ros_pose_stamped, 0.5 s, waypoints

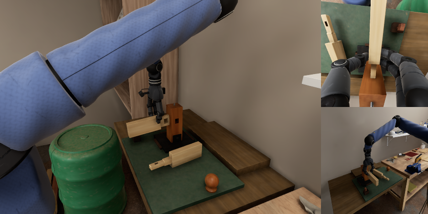R 720 61 165, 2 1 -100, 34 94 2, 24, tips 0 -24 176, 15 23 178, -15 22 178. Base. Camera 104 -658 606, 62 69 -38, 74 -68 -2
pose: {position: {x: 0.7204, y: 0.0614, z: 0.1648}, orientation: {x: 0.173, y: 0.985, z: 0.008, w: 0.007}}
gripper: {position: 0.0239}
thumb: {thumb_x: 0.0000, thumb_y: -0.0240, thumb_z: 0.1762}
index: {index_x: 0.0152, index_y: 0.0226, index_z: 0.1779}
middle: {middle_x: -0.0152, middle_y: 0.0223, middle_z: 0.1776}
base: {forward: 0.0000, left: 0.0000, turn_left: 0.000}

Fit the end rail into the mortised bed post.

pose: {position: {x: 0.7199, y: 0.0614, z: 0.1675}, orientation: {x: 0.177, y: 0.984, z: 0.011, w: -0.007}}
gripper: {position: 0.0091}
thumb: {thumb_x: 0.0000, thumb_y: -0.0026, thumb_z: 0.1680}
index: {index_x: 0.0152, index_y: 0.0029, index_z: 0.1700}
middle: {middle_x: -0.0152, middle_y: 0.0041, middle_z: 0.1709}
